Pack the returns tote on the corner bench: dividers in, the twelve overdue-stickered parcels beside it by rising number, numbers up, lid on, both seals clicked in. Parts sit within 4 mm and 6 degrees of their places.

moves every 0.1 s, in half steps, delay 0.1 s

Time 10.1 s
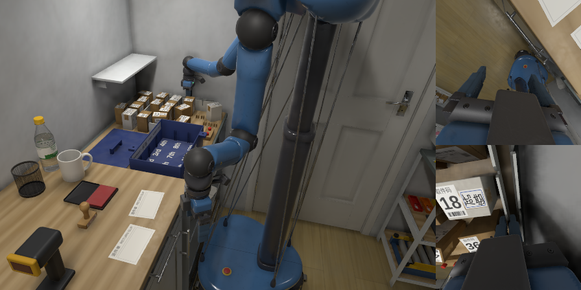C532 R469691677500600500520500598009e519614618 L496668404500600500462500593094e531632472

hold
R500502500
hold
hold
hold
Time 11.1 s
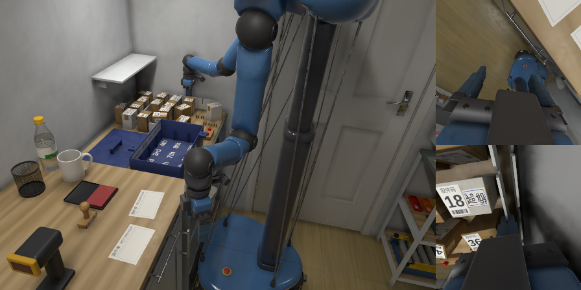C532 R469687677500600500520500598003e520615617 L496668404500600500462500593094e531632472

R500454500
R500456500
R500456500
R500456500
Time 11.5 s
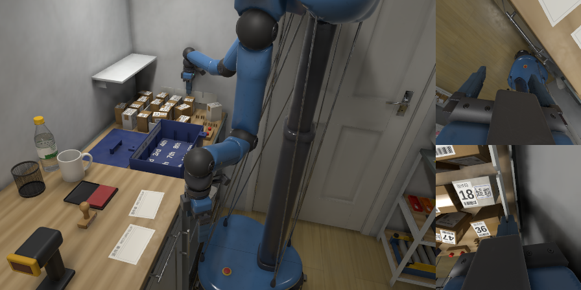C532 R469677677500600500520500598003e521616616 L496668404500600500462500593094e531632472

R500456500
R500456500
R500460497
R500466494500498500500
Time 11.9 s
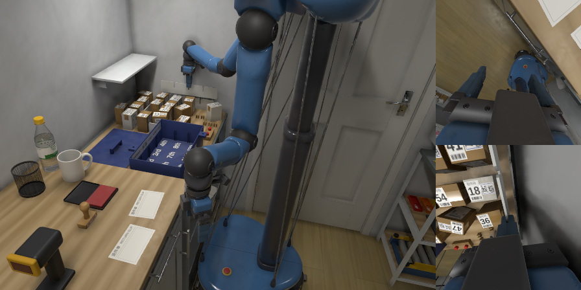C532 R469667677500600500520500598003e521615616 L496668404500600500462500593094e531632472

R499472487500496500500
R496474474500492500500
R492478449500484500500
R488482423500476500500
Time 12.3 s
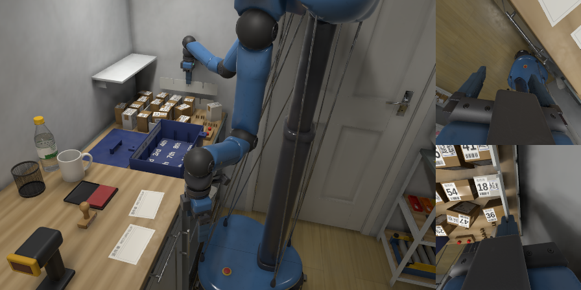C532 R468661673500600500516500599003e521616615 L496668404500600500462500593094e531632472

R485490399501468501500
R483496384501462501500
R483502379500460503500
R482504380500460503500
